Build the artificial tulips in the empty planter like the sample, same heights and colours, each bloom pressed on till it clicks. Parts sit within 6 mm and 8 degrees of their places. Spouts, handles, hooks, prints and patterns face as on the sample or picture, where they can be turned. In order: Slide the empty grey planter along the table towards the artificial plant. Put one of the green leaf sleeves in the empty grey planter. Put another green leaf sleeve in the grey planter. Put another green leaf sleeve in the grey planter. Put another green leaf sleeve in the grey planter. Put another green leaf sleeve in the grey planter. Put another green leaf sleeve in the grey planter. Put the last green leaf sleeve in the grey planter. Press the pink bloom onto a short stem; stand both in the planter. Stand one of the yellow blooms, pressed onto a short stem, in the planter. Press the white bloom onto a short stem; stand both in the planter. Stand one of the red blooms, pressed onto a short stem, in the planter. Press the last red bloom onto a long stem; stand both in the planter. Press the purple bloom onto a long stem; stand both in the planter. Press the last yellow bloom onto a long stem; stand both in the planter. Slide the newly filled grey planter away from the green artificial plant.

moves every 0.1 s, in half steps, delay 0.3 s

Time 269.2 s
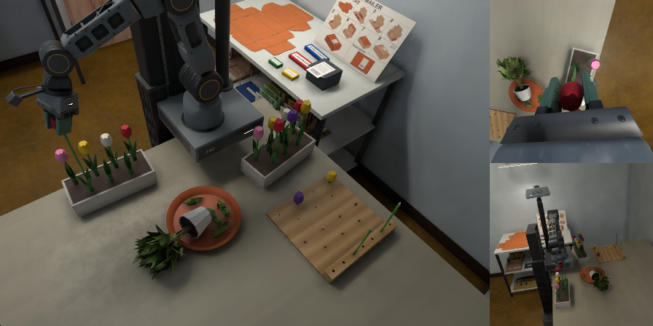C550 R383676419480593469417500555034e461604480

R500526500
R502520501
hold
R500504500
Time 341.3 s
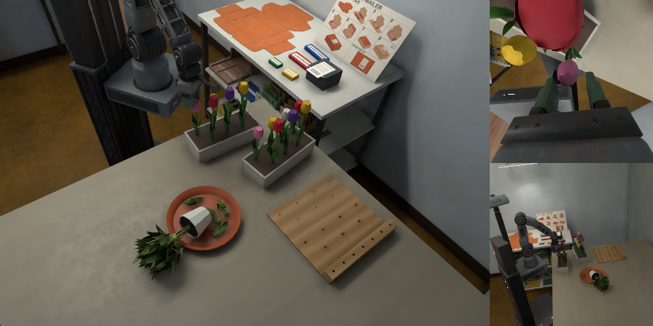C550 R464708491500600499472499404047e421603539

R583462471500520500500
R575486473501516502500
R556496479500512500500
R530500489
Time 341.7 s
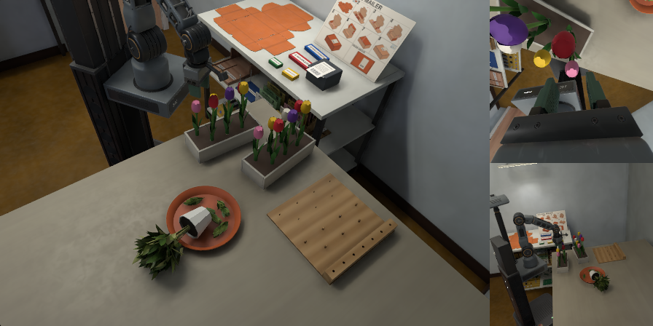C550 R474691487500600500460500408047e419603541

hold
hold
hold
hold
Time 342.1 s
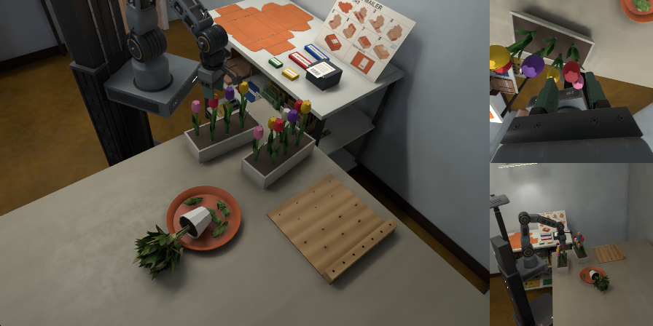C550 R484690484500600500453500412047e427603534

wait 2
R499514498
R501530498
R501544498
R502548499
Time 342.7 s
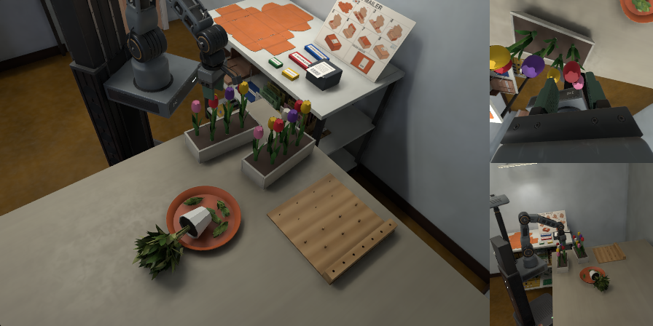C550 R484690484500600500453500412047e427603534

R500544500
R500532500
R498518501
hold
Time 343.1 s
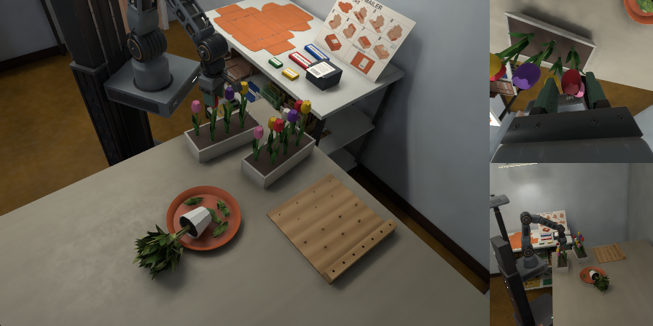C550 R484698483500600500453500412047e430604531

hold
R502498499500502500485
hold
R500500500
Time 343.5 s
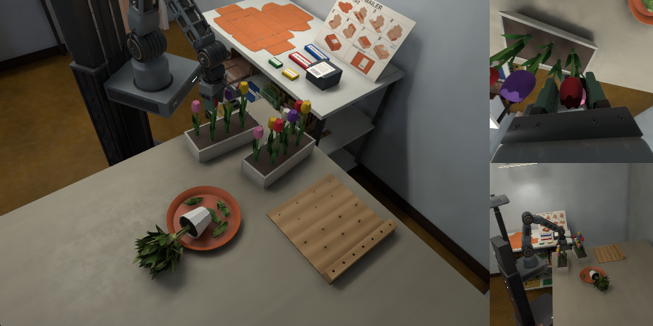C550 R484703483500600500453500412047e432605530

hold
hold
hold
hold
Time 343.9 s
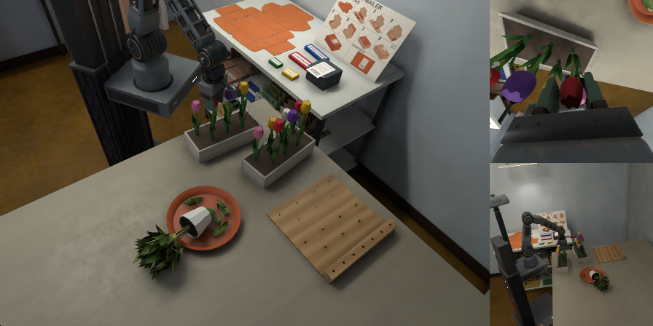C550 R484703483500600500453500412042e432605530

R494500502500500500496
R488500502
R484500503
R486500502
R490500503
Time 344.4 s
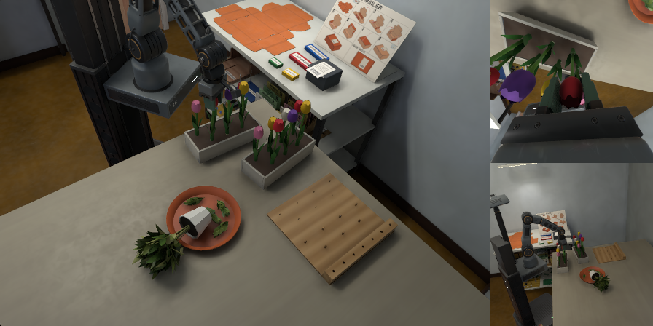C550 R484703483500600500453500412034e432605530

R496500501501500502513
hold
hold
hold
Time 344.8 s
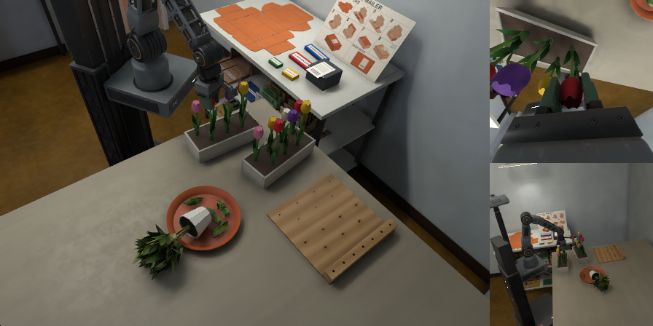C550 R481703484501600500453501412034e430604531

hold
hold
hold
hold
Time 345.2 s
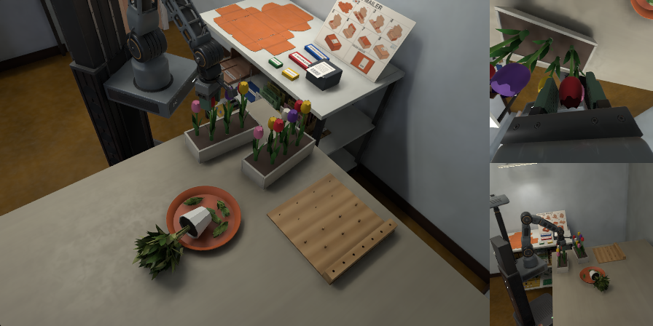C550 R481703484500600500453500412047e430604531

hold
R500484500
R500464500
R500448500
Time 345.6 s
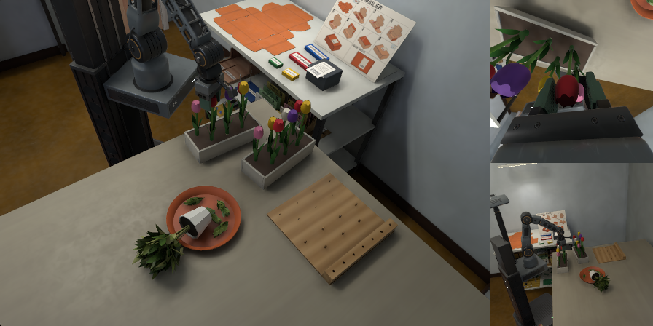C550 R481703484500600500453500412047e430604531

R499444502
R501450516497506497500
R500462535496514493500
R499488559493520490500
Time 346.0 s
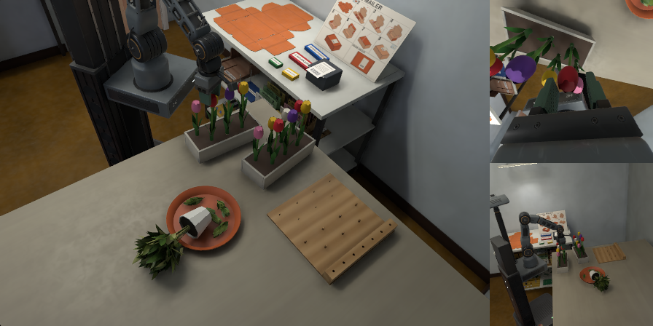C550 R481696484500600500453500412047e428604533

R499516573492522488500
R499546567492520488500
R497562547493516492500
R499562525496510495500
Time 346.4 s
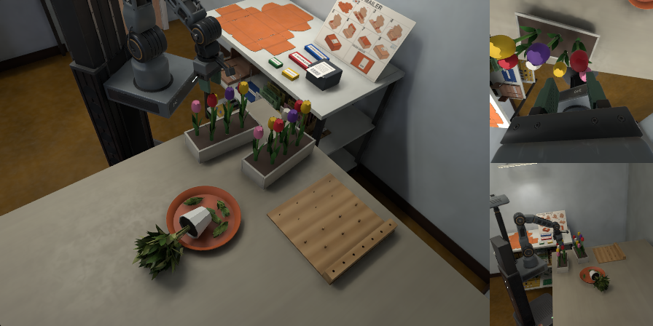C550 R481689493506600496443499418047e420603541

R499548511
R499526502
R500508500
hold
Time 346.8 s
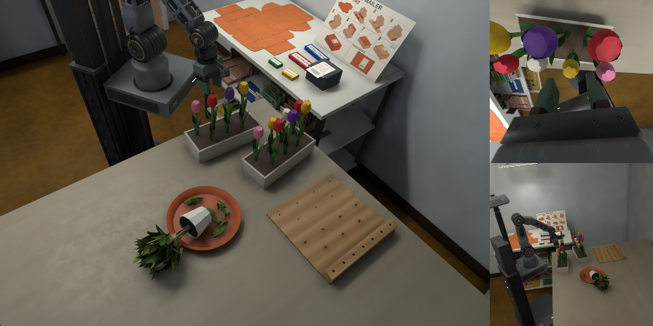C550 R481701502511599491436500424047e416603543

hold
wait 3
R499514498
R499530498
R500544500
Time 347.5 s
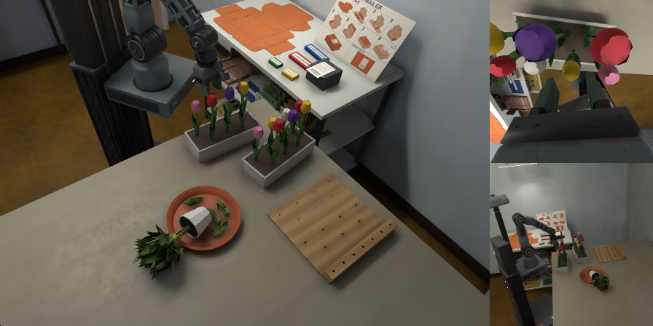C550 R481703502511599491436500423047e418603542

R500548500
R500544500
R500532500
R500516500
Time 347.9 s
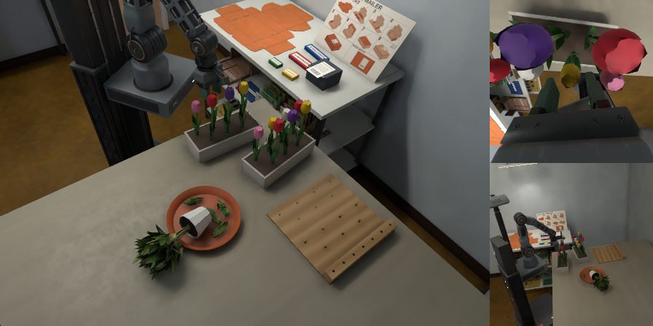C550 R481709502511599491436500423047e422603539

hold
hold
R500500500500500500484
hold
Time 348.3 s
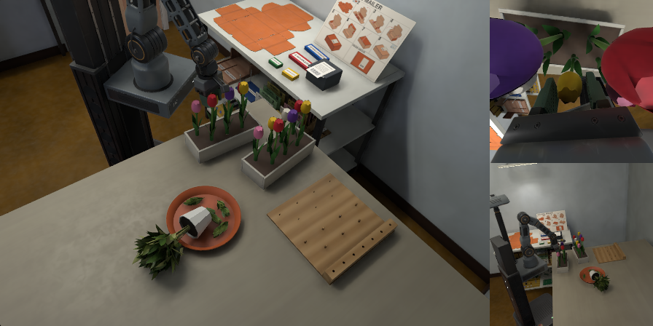C550 R481716502511599491436500423047e427603536

hold
hold
hold
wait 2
R495500497
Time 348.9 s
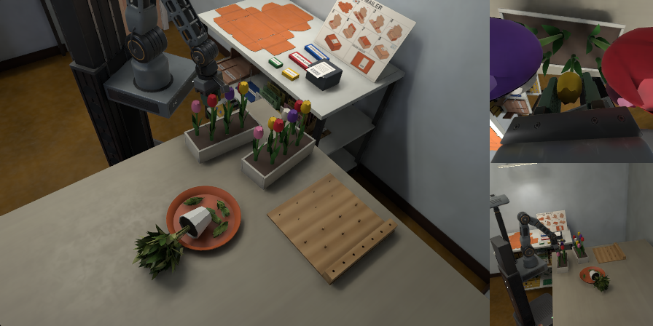C550 R481716502511599491436500423035e427603536

R492500494500500500496
R492500494
R495500497499500502513
hold
hold
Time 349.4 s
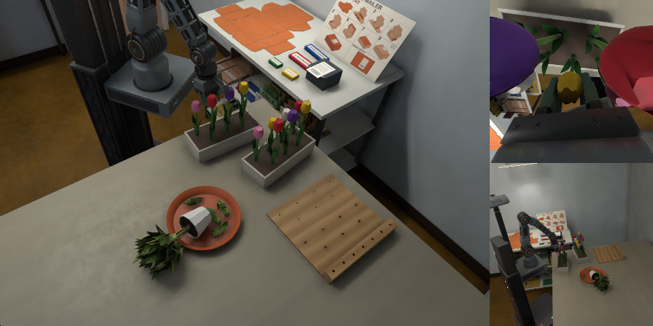C550 R481716501511599491436501423034e427603536

R499500498
hold
hold
hold
